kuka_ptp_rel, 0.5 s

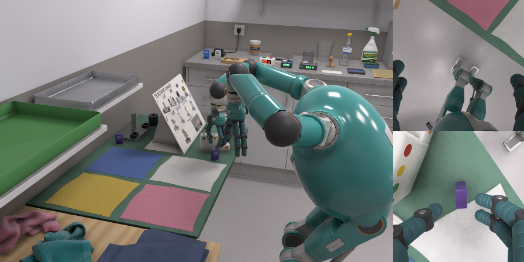R joints 123 53 -84 106 -82 82 117, 479 -60 81, 1 -1 -100, -79 61 -1, 40, tips 0 -29 145, 12 28 146, -12 28 146. L joints 128 106 -66 131 -57 102 0, 339 296 239, 0 1 -100, 50 -87 -1, 126, tips 0 75 145, 12 -74 147, -12 -74 147. Torso joints 353. Base. Camera 127 1571 776, 24 -90 -36, -96 -27 3

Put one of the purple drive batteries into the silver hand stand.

R: PTP_REL {A1 -2.56, A2 -1.03, A3 -1.28, A4 0.19, A5 -2.99, A6 -2.13, A7 0.34}
R: GRIP(33.6)
R: SET_thumb({thumb_x 0.0, thumb_y 1.5, thumb_z 0.5})
R: SET_index({index_x 0.0, index_y -0.8, index_z 0.6})
R: SET_middle({middle_x 0.0, middle_y -0.8, middle_z 0.6})
